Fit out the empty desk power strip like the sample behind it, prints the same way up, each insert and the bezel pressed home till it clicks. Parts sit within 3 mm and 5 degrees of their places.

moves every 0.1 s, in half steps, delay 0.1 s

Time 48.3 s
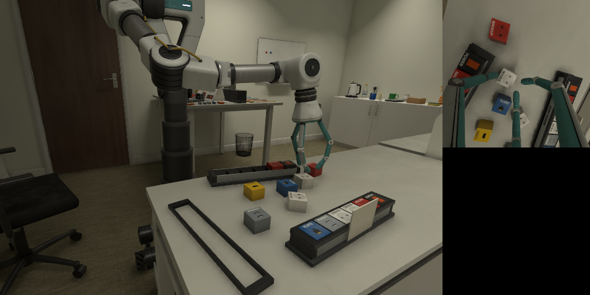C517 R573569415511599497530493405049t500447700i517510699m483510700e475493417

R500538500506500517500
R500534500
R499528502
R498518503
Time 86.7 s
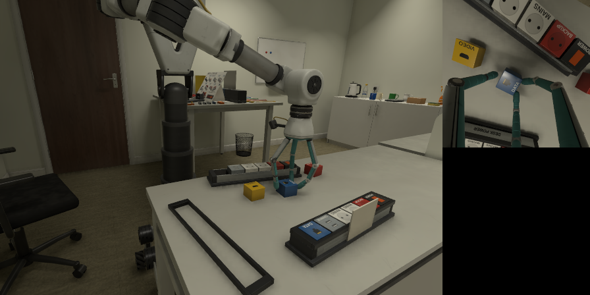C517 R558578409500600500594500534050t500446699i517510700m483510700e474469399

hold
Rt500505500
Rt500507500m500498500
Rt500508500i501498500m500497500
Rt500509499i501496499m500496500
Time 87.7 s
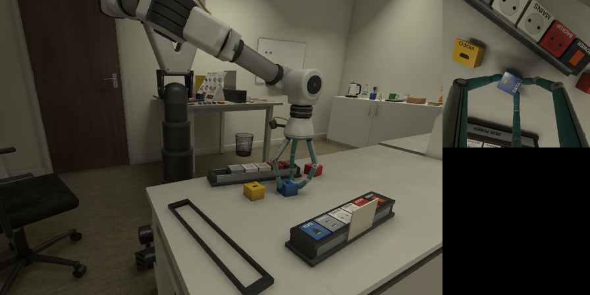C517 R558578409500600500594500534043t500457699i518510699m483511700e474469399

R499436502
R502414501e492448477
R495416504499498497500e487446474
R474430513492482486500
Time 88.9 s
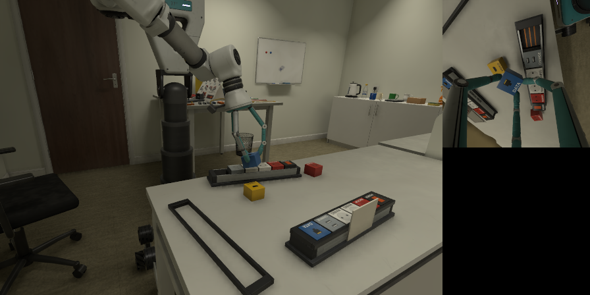C517 R521560423530594486528505596043t500457699i518510699m483511700e440451376

R401516535478418529500e448540491
R430514524485440526500e465538496
R458514517491460523500e481534501
R481510510496480514500e492522502
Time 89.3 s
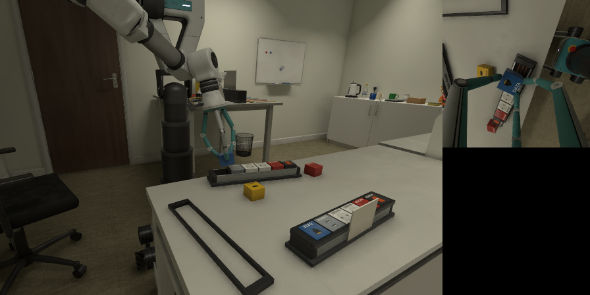C517 R504563429522597487480518596043t500457699i518510699m483511700e433458375

hold
R498500503
hold
hold
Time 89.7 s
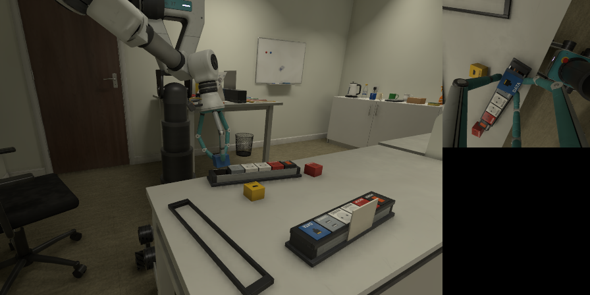C517 R502564429518598487474517595043t500457699i518510699m483511700e433459376

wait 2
R502508504500502500500
R504520505501502498500
R503528506501502498500
R502526504501502498500
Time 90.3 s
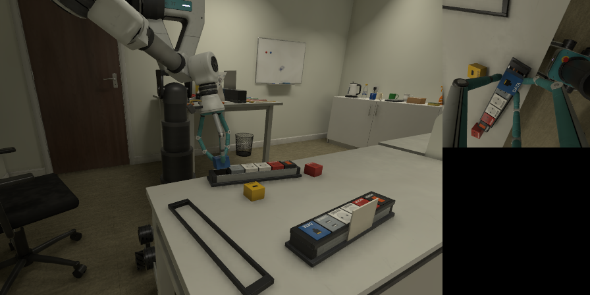C517 R502567430518598488475517595043t500457699i518510699m483511700e433462376

R500518507
R499510509502500501500
R496504502510500503500
R497502494519498507500
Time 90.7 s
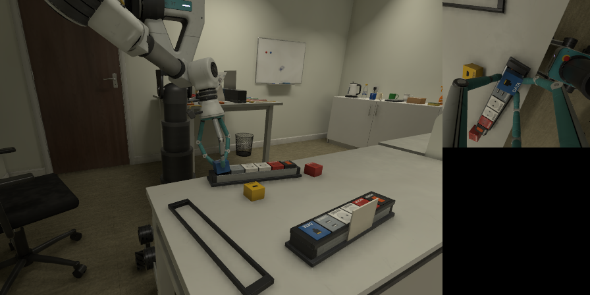C517 R502570430518598489475515596043t500456699i518509699m483510700e433463376

R502502489521500515500
R509502492517500522500
R514506496509500524500
R512512500504500521500
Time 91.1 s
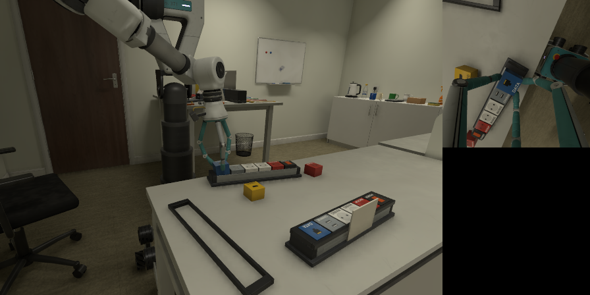C517 R502571429507600501474501597043t500456699i518510699m483510700e435458376

R508516502
R504516500
R502512501499500502500
hold
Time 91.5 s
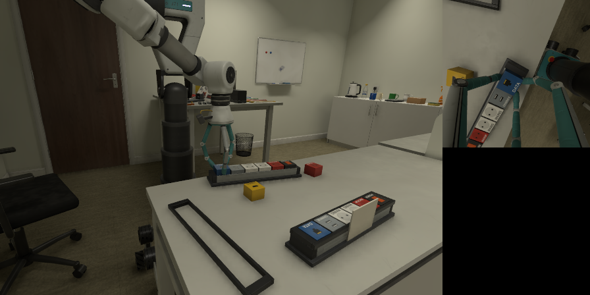C517 R503574429502600501474499597043t500456699i518510699m483510700e439458377

hold
Rt500502500i499500500m500500499
Rt500503501
Rt500491500i498501500m500499499
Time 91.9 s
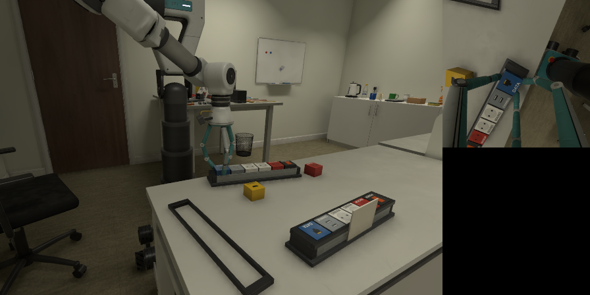C517 R503574429501600501474500596044t500456700i517510699m483511699e440458377

Rt500484500i498500501m500497500
Rt500480498m500496500
Rt500495500i499498501m500496501
Rt500505500i500498500
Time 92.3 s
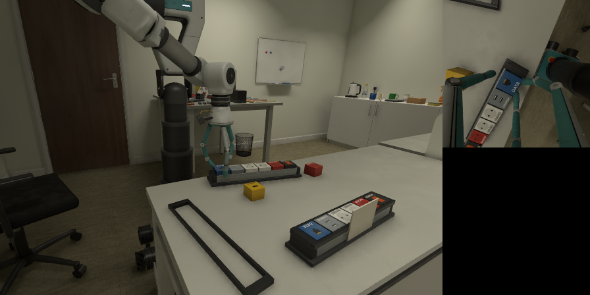C517 R503574429501600501474499596055t500438699i516510700m482510699e440458377

Rt500509501i501498500m501497501
Ri502499499
Rt500503500i502499498m501498499
Rm501499498
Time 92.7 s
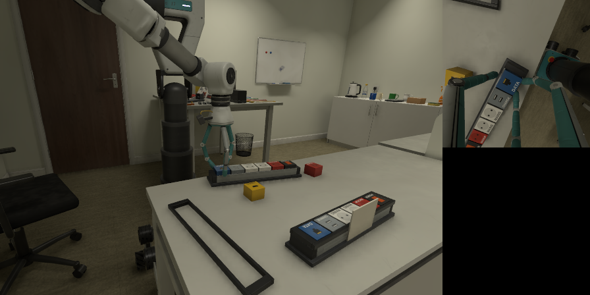C517 R503574429501600501474499596049t500447700i518510699m483509700e440458377

Ri501500499m500499497
Ri500500501m499500497
Ri499500502
Ri498500503m498499501
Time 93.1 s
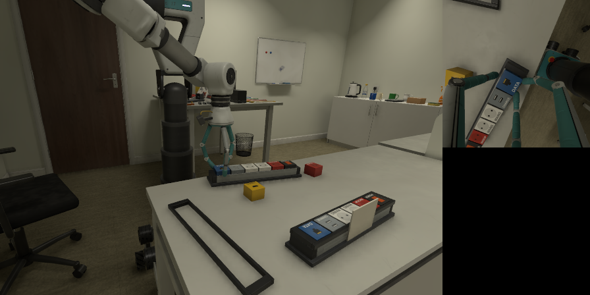C517 R503574429501600501474500597049t500447699i518510699m483510697e440459377

Ri497500502m499499503
R502496504m499498505
R502478504499498502500i497499500m501497504
R502458504i497499498m502497502
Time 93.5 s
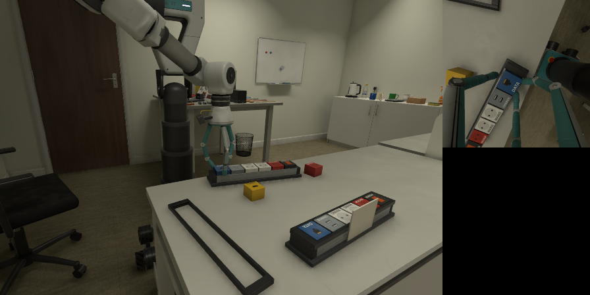C517 R503573429501600501474500596049t500447699i516510701m481510702e440458377

R505456491i500499498m504497499
R508470479499500502500i502500499m504498496
R509486473t500499500m501501497
R509498473m498502498
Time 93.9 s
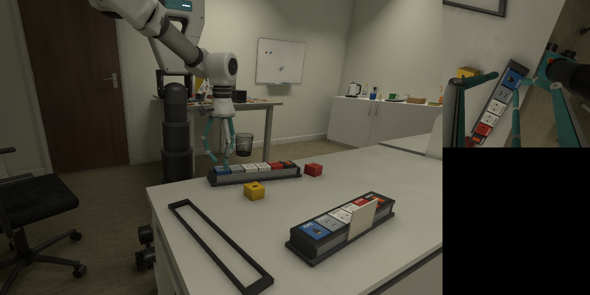C517 R504567426500600500473500596045t500447699i516510699m486508699e439452376

R506510482m497502500
R502518492i501500500
R500524500
R501530503
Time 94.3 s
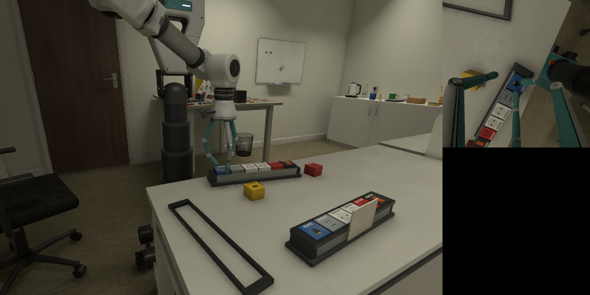C517 R504570423500600500473500596048t500447699i517510699m483509699e439454376

R502534504
R501538503m499501501e506522506
R500540500i498502503m497503503
R498536499i495504505m494505505
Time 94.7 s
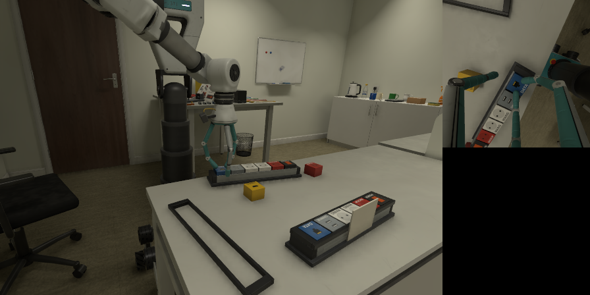C517 R505572424500600501473499596048t500447699i520508697m485508697e440455377

Ri488503504
Ri484502503m495505505
Ri483503503m496505505
R500532500i489500503m497504504
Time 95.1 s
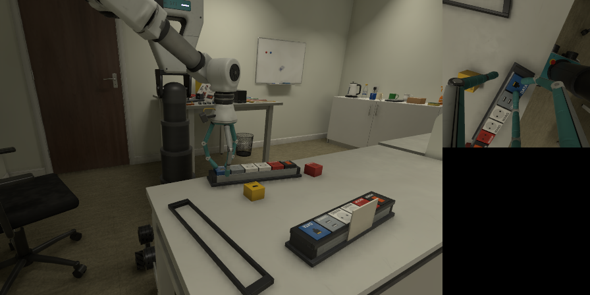C517 R504572424500600501473499596048t500447699i517509698m483508698e440454377

R502508501i497501501m500501501
R502478501i502500499m501500499
R503454502t500498500i503501499m500501499
R500436500496502495500t500496500i508503499m495503499
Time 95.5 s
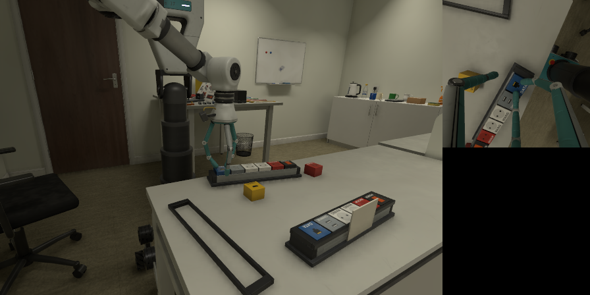C517 R505568423499600501473499596048t500446699i517509698m483509698e440452376

R493446484492512486500t500491500i517510501m484510501
R490466457487524474500t500487500i525515501m475515501
R485484422485544466500t500488500i524515501m475515501
R484494396484560463500t500494500
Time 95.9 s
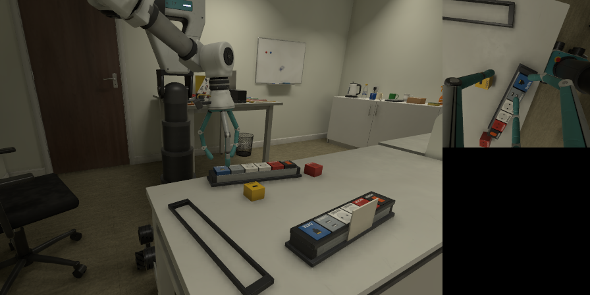C517 R504561416512599493487508599095t500433700i542523700m459523700e427450373

R485498378488570465500t500501500
R488500373492572470500t500503500
R492500370497570477500t500504500e416524505
R495500370503570483500t500504500e437514505
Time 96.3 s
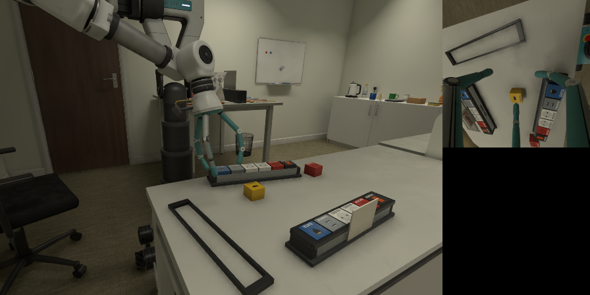C517 R502561392525595480532512594104t500434699i548527700m453527699e408457373

R496502368508570486500t500504500e456506504
R495506370510570487500t500504500
R495508381510564490500t500504500
R495512400510554494500t500505500
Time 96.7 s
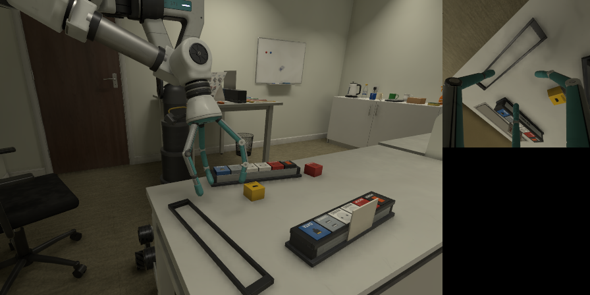C517 R501562368522594475570503572101t500439699i548527700m453527699e402459374

R498512427511538497500t500505500
R501512454509524501500t500504500
R500508479506512501500
R501502494
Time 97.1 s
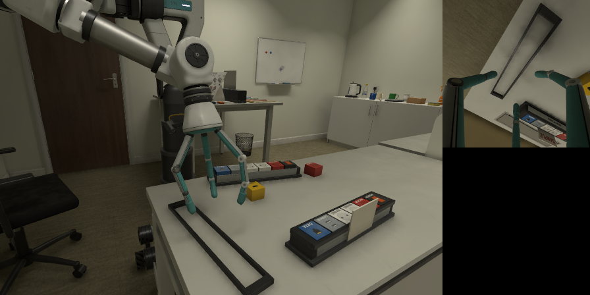C517 R500565357518596477582498557097t500444699i548527700m453527699e403460374

hold
hold
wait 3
R500518500512500511500
R502538497525500521500
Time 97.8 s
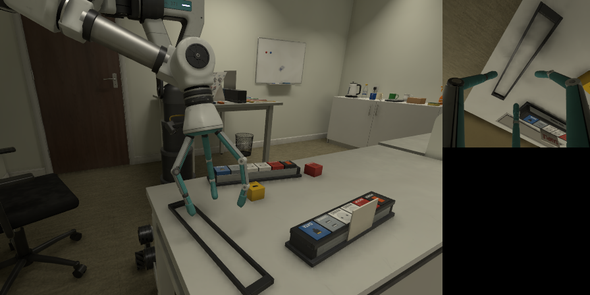C517 R500565357518596478582498557097t500445699i548527700m453527699e404460374

R504552493532500525500
R505556496530500524500
R503554499522500517500e563520507
R503548502513500510500e544522507
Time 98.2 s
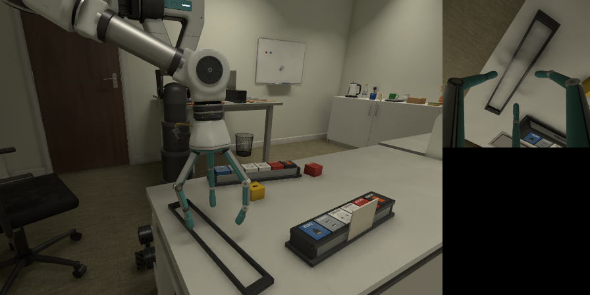C517 R500575357503600496582500557097t500445699i548527700m453527699e417462374

R501538503
R499530502
R499518502
hold
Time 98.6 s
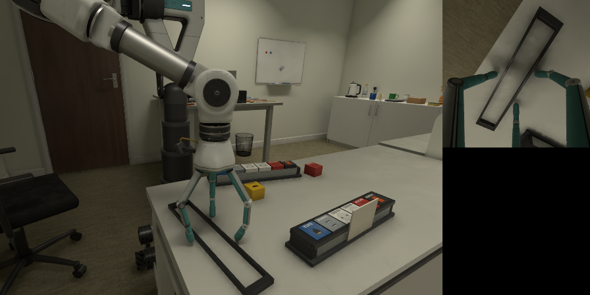C517 R500582357501600500582500557097t500445699i548527700m452527699e421465375

R501502503
hold
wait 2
Rt500506500i495497500m505497500
Rt500511500i490495500m510495500
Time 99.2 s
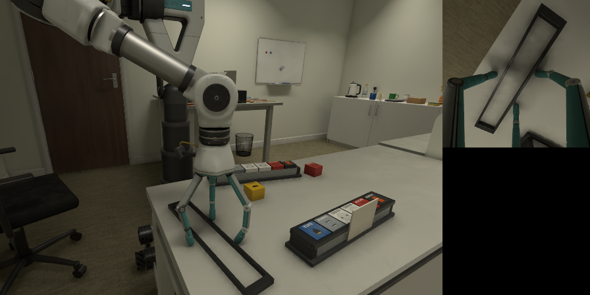C517 R500583357501600500582500557097t500445699i548527700m453527699e421465375

Rt500512500i489494500m511494500
Rt500501500i499500500m501500500
Rt500505499i494496499m506496499
Rt500511498i488492498m512492498
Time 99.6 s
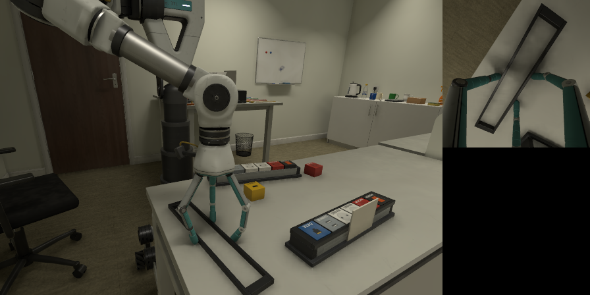C517 R500583357501600500582500557079t500454699i539523699m461523699e421465375

Rt500516498i482489497m519489497
Rm515490497
Rt500519498i489490498m513486497
Rt500518498i493488498m507487498
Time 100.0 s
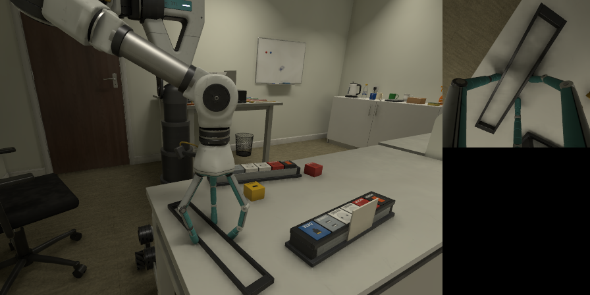C517 R500583357501600500582500557066t500456699i530522698m470522698e421465375

Rt500517498m507486498
Ri494487498
Ri494486498m506485498
hold
R501480503
R501448503i496487498m505486498
R502420501
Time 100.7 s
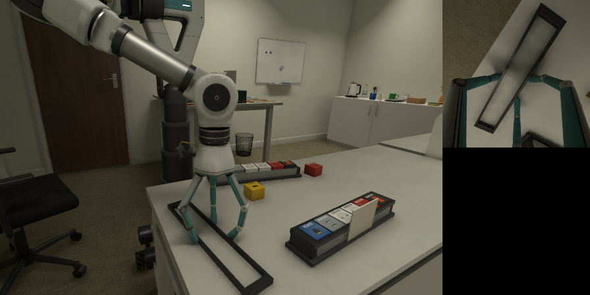C517 R500581357501600500582500557066t500454699i530520699m470520699e420464375

R501408503
R505416512501496503500i497487498m504485498e489452491
R513434533501488503500e501460494
R527456562501474503500i498486498m503486498e518472497
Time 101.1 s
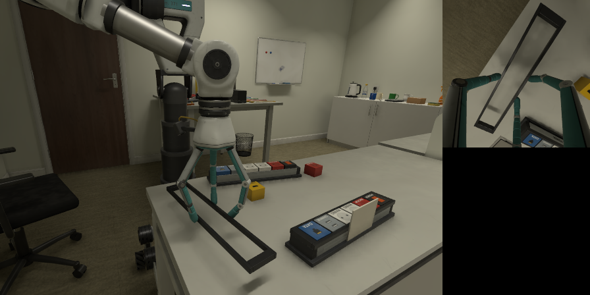C517 R500567358500600499581500558066t500454699i531520698m469520699e417455373

R538478594498462503500
R548492613495452504500
R551498624494448506500
R551498627494446506500
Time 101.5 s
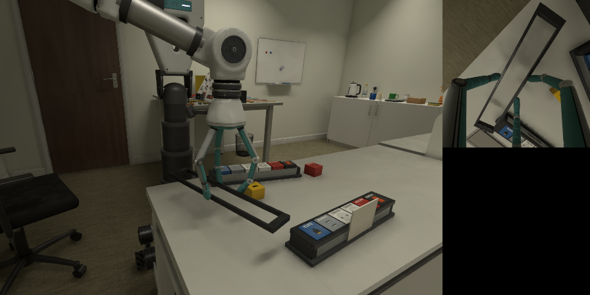C517 R507563374499600498565503576066t500453699i531519698m469519698e425454373

R550498626493446505500e577500515
R548500625494446503500e580500518
R546500624494448503500
R546500624495448501500
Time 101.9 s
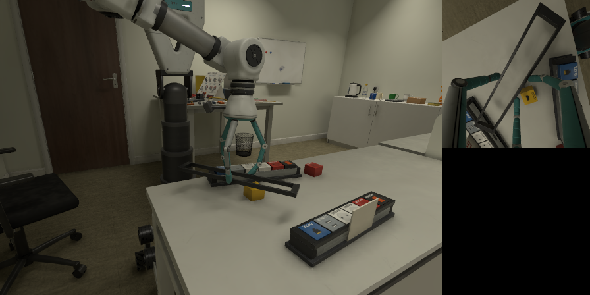C517 R516563396497600492536508593066t500453699i531519698m469519698e440454377

R546500624495448501500
R545500621494446499500
R545502621494446499500
R541506614495450497500
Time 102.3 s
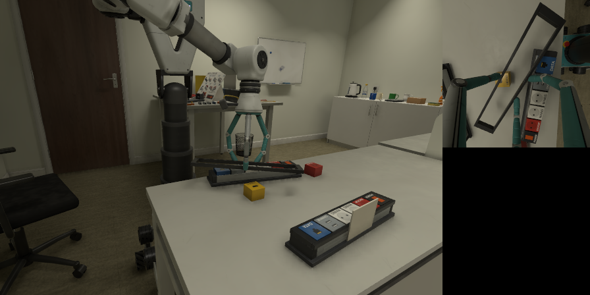C517 R524563418500599488503512599066t500453699i531519698m469519698e455456383

R538508603498456496500
R528510579500464496500e547508530
R520512553502476497500
R511510529502486497500
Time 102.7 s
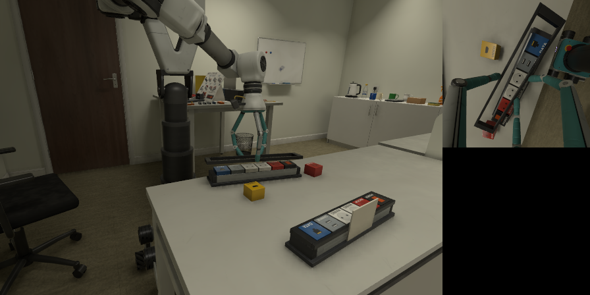C517 R531565435505599487477514596066t500453699i531519698m469519698e465457389

hold
R501500505
hold
hold
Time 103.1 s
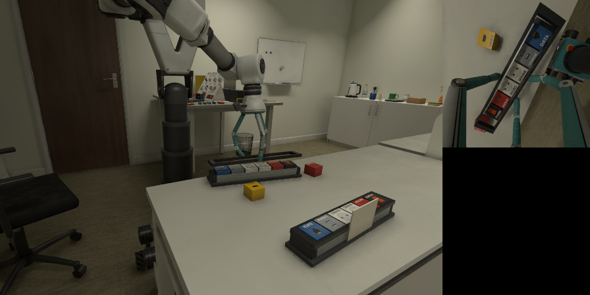C517 R532566437507599488473513595066t500453699i531519698m469519698e465458389

hold
hold
R501498503499500502500
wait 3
R499508506498500499500
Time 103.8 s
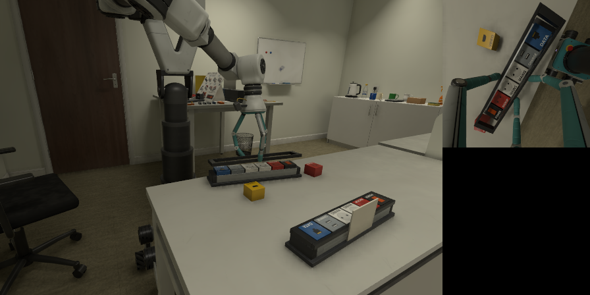C517 R532566437506599488473514595066t500453699i531519698m469519698e465458389

R498516508
R498520508
R500518504498500499500
R501514503
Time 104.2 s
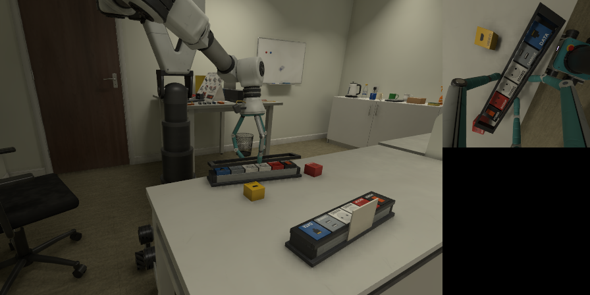C517 R531569438507599487473514595066t500453699i531519698m469519698e466460390

R501510503
R505504503
R507502504
R508502502498500503500
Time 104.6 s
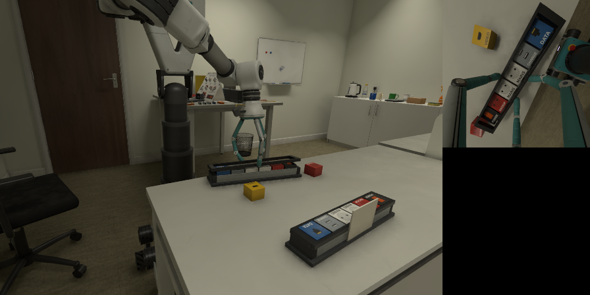C517 R532571438507599487473515595066t500453699i531519698m469519698e466461391

R506504501
R504504498500500504500
R503504495504500505500
R503502495510500506500
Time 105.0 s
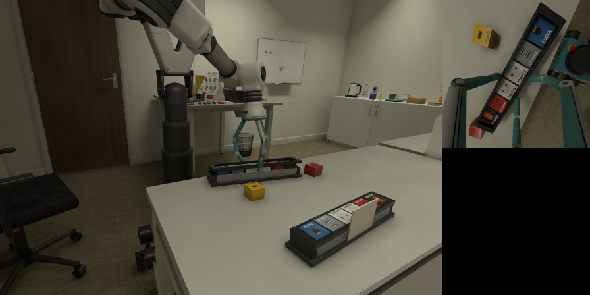C517 R532572437505599486473514595067t500453699i531519698m469519698e467462391

R501500494518500506500
R501500494519500504500
R500504496516500505500
R500506500
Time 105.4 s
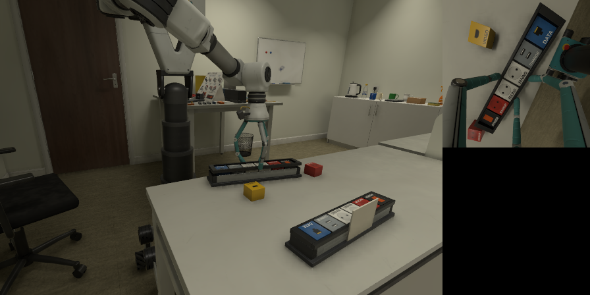C517 R532573437502600496473504596066t500453699i531519698m469519698e464462389

R499506502503500502500
Rt500520497i498488499m503487499
hold
hold
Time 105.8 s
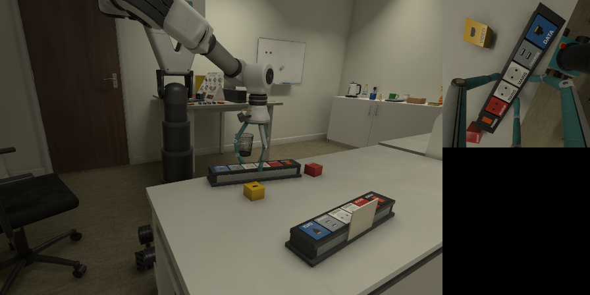C517 R532574437501600499473501596067t500454699i531519699m469519699e464463389

R501502503
R501504503
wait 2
Rt500510499i499494500m502493500
Rt500500501i500500501m500500501
Rt500499500i501500500m499500500
Rt500499500i502501500m498501500
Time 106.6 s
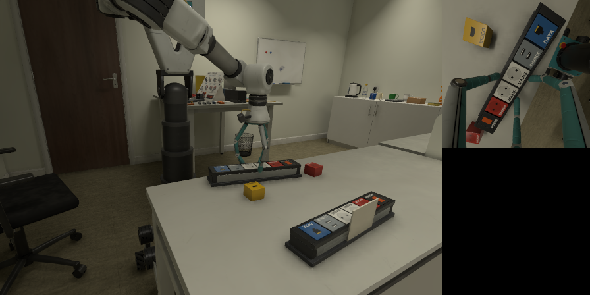C517 R532574437501600499473501596068t500452700i531520699m469520699e464463389

Rt500499499i503501499m497501499
Rt500498500i503501500m497501500
R501500503t500492500i512506500m487506500
hold
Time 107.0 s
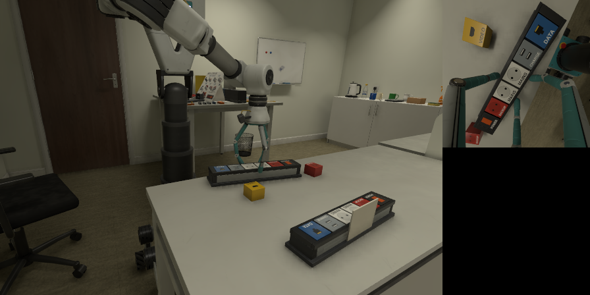C517 R532574437501600499473501596074t500450699i534521699m466522699e464463390

Rt500497500m491504500
Rt500502500i503501500
Rt500504500
hold
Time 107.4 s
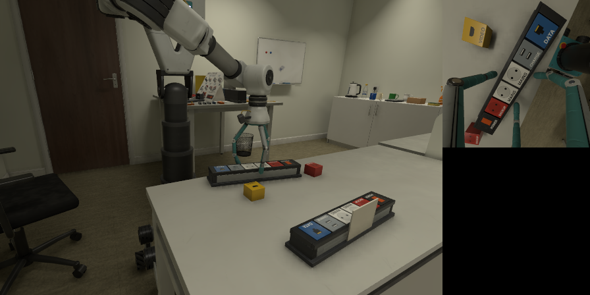C517 R532575437501600499473501596093t500445699i544527699m455527699e464463390

hold
hold
R502478501t500503500i498498500m502498500
R502462501502500501500t500508500i493495500m507495500
R501460498t500512500i490493500m510493500
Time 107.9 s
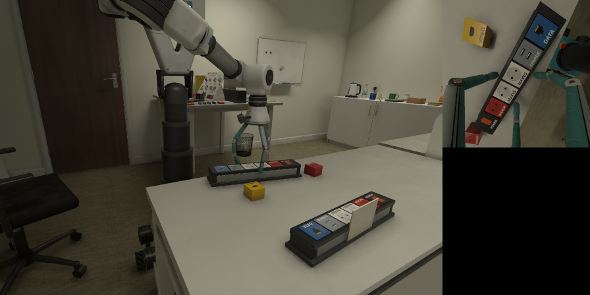C517 R532573437501600499473501596089t500449699i544525699m456526699e464462389

R502474497t500512500i490494500m510494500
R505488496t500503500i496498500m504498500
R505496496t500508499i490495499m510495499
Rt500503500i498499500m502499500
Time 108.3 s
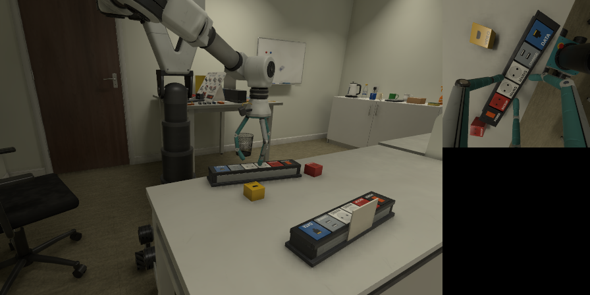C517 R533568436500600500473500596066t500460699i534519699m466520699e463460388

R502502501t500506499i495497499m506497499
R501504503t500499501i502501501m498501501
R501506503i502501501
R501506503
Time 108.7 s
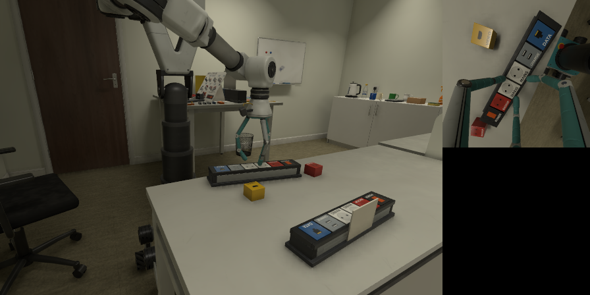C517 R533569436500600500473500596056t500465699i530517699m470517699e463460388

hold
R501504503
R501506503
R499514502
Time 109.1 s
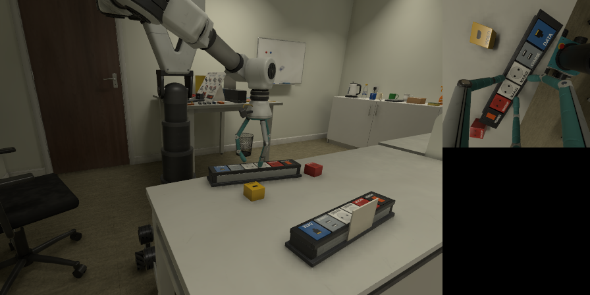C517 R533570436500600500473500596059t500464700i531518700m469518700e463461389

R499520502
R501528503
R501538503
R500538500m498501501
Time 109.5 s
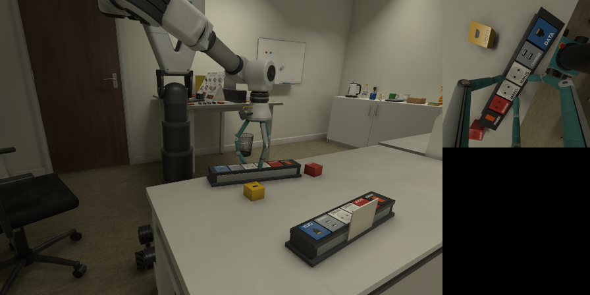C517 R533572436500600500473500596059t500464700i532518698m470518698e463462389

hold
Ri498501503
Rm497501503
Rt500504500i497499502m502498502
